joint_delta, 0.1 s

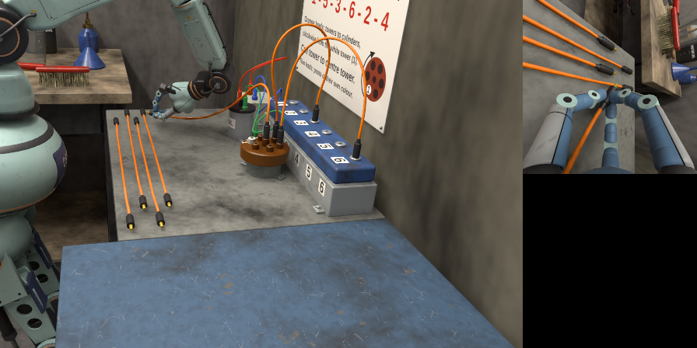R joints -14 56 91 44 73 -95, 365 273 45, -62 54 -57, 35 84 41, 9, tips 0 -14 145, 7 3 143, -12 9 146. Torso joints 322. Base. Camera 192 -1217 552, 30 86 -42, 95 -29 8

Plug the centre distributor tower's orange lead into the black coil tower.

R500500499500502500491t500508497i497500499m508490495 B500500500
